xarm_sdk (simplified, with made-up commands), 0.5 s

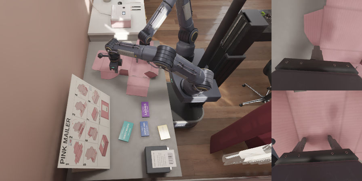R 391 -61 15, 0 0 -100, 98 -18 0, 77. L 583 44 43, 1 0 -100, -19 -98 0, 0. Base. Camera 484 699 878, -3 -51 -86, -100 4 1
right.set_servo_cartesian([390.6, -61.4, 14.7, 179.9, -0.2, 79.9])
right.set_gripper_position(597)
left.set_servo_cartesian([582.8, 44.2, 43.1, -179.9, -0.4, -10.7])
left.set_gripper_position(0)
base.move(0.0, 0.0, 0.0)

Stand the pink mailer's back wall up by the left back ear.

right.set_servo_cartesian([391.7, -62.8, 2.7, 180.0, -0.2, 78.1])
right.set_gripper_position(599)
left.set_servo_cartesian([568.4, 48.7, 49.9, -179.9, -0.3, -10.7])
base.move(-0.2, 0.1, 0.0)
